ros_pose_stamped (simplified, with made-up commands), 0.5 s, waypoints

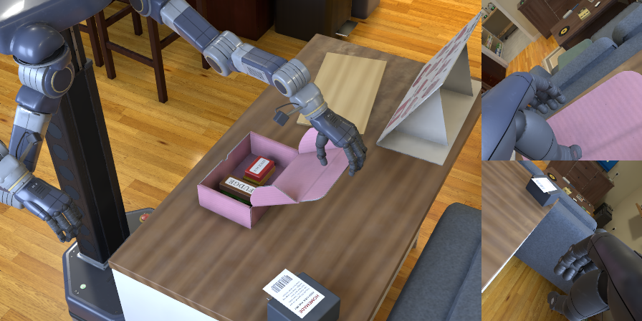R 327 -467 194, 17 2 -98, 98 9 17, 24, tips 15 28 124, 21 66 126, 4 66 125, -13 67 122, -27 69 109. L 762 -9 197, 12 -1 -99, -99 5 -12, 60, tips 15 -9 124, 21 -84 126, 4 -84 126, -13 -85 122, -27 -87 109. Base. Camera 1216 -1128 1320, -40 62 -68, 86 51 -4
right_pose: {position: {x: 0.3269, y: -0.4674, z: 0.1944}, orientation: {x: 0.672, y: 0.735, z: 0.065, w: 0.058}}
right_gripper: {position: 0.0239}
right_thumb: {thumb_x: 0.0146, thumb_y: 0.0276, thumb_z: 0.1241}
right_index: {index_x: 0.0208, index_y: 0.0665, index_z: 0.1256}
right_middle: {middle_x: 0.0041, middle_y: 0.0665, middle_z: 0.1249}
right_ring: {ring_x: -0.0127, ring_y: 0.0666, ring_z: 0.1216}
right_little: {little_x: -0.0271, little_y: 0.0691, little_z: 0.1091}
left_pose: {position: {x: 0.7622, y: -0.0094, z: 0.1972}, orientation: {x: -0.688, y: 0.723, z: -0.045, w: 0.042}}
left_gripper: {position: 0.0597}
left_thumb: {thumb_x: 0.0145, thumb_y: -0.0095, thumb_z: 0.1245}
left_index: {index_x: 0.0214, index_y: -0.0844, index_z: 0.1255}
left_middle: {middle_x: 0.0041, middle_y: -0.0838, middle_z: 0.1256}
left_ring: {ring_x: -0.0127, ring_y: -0.0850, ring_z: 0.1219}
left_little: {little_x: -0.0271, little_y: -0.0870, little_z: 0.1093}
base: {forward: 0.0000, left: 0.0000, turn_left: 0.000}

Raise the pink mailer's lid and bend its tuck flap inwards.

right_pose: {position: {x: 0.3269, y: -0.4673, z: 0.1945}, orientation: {x: 0.672, y: 0.735, z: 0.064, w: 0.058}}
right_thumb: {thumb_x: 0.0147, thumb_y: 0.0272, thumb_z: 0.1242}
right_index: {index_x: 0.0207, index_y: 0.0666, index_z: 0.1256}
right_middle: {middle_x: 0.0041, middle_y: 0.0665, middle_z: 0.1250}
right_ring: {ring_x: -0.0127, ring_y: 0.0665, ring_z: 0.1216}
right_little: {little_x: -0.0271, little_y: 0.0689, little_z: 0.1091}
left_pose: {position: {x: 0.7252, y: -0.0075, z: 0.2102}, orientation: {x: -0.688, y: 0.723, z: -0.050, w: 0.045}}
left_gripper: {position: 0.0599}
left_thumb: {thumb_x: 0.0146, thumb_y: -0.0093, thumb_z: 0.1244}
left_index: {index_x: 0.0214, index_y: -0.0846, index_z: 0.1255}
left_middle: {middle_x: 0.0042, middle_y: -0.0839, middle_z: 0.1256}
left_ring: {ring_x: -0.0126, ring_y: -0.0852, ring_z: 0.1219}
left_little: {little_x: -0.0270, little_y: -0.0870, little_z: 0.1093}
